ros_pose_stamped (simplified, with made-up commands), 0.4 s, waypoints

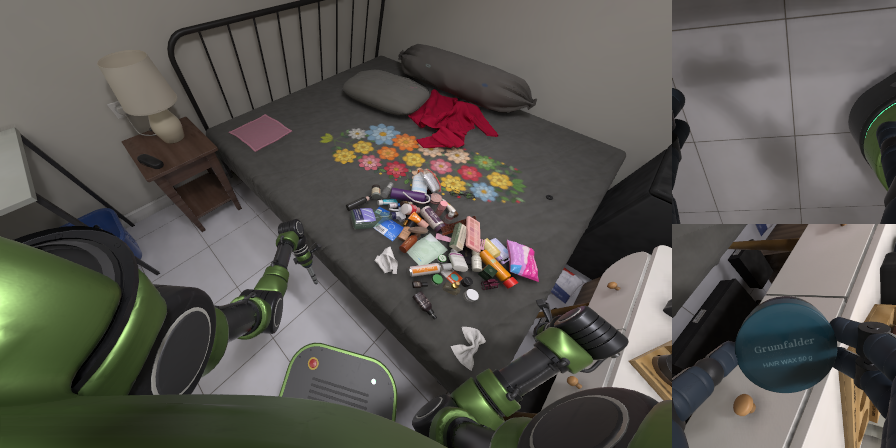R 368 -560 263, 34 -72 -60, 21 -57 80, 59, tips 0 -38 145, 12 38 146, -12 39 147. L 483 247 -7, 5 0 -100, -69 -73 -3, 126, tips 0 75 145, 12 -74 147, -12 -74 147. Base. Camera 102 17 947, 55 14 -82, 25 -97 0
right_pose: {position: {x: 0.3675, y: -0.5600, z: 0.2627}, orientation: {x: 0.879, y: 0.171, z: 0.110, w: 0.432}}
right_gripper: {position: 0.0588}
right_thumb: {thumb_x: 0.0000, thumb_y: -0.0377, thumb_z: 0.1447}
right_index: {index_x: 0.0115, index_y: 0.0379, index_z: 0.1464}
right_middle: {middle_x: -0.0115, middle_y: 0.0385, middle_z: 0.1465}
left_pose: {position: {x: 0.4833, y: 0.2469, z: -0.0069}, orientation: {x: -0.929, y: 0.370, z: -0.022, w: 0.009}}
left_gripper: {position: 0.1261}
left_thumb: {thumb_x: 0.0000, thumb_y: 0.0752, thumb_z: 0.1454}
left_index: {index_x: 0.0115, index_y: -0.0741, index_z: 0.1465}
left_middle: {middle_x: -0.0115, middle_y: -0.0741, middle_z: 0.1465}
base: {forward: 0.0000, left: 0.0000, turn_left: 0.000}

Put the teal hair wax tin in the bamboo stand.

right_pose: {position: {x: 0.3115, y: -0.6709, z: 0.3226}, orientation: {x: 0.757, y: 0.464, z: 0.034, w: 0.459}}
right_gripper: {position: 0.0444}
right_thumb: {thumb_x: 0.0000, thumb_y: -0.0175, thumb_z: 0.1400}
right_index: {index_x: 0.0115, index_y: 0.0206, index_z: 0.1435}
right_middle: {middle_x: -0.0115, middle_y: 0.0212, middle_z: 0.1435}
left_pose: {position: {x: 0.4833, y: 0.2471, z: -0.0069}, orientation: {x: -0.929, y: 0.370, z: -0.023, w: 0.010}}
base: {forward: 0.0000, left: -0.0002, turn_left: 0.000}
